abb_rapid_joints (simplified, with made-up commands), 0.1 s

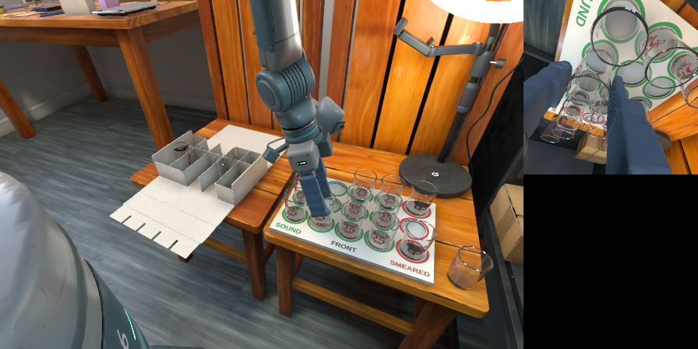R joints -30 66 101 -68 19 136, 534 206 497, 24 -21 -95, 65 76 -1, 48. Torso joints 32. Base. Camera 249 -139 901, 31 72 -62, 90 -44 -7
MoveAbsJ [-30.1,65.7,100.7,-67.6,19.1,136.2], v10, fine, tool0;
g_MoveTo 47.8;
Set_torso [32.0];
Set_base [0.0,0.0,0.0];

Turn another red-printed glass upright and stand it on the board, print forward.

MoveAbsJ [-30.3,67.4,99.4,-68.4,19.0,137.2], v100, fine, tool0;
g_MoveTo 42.0;
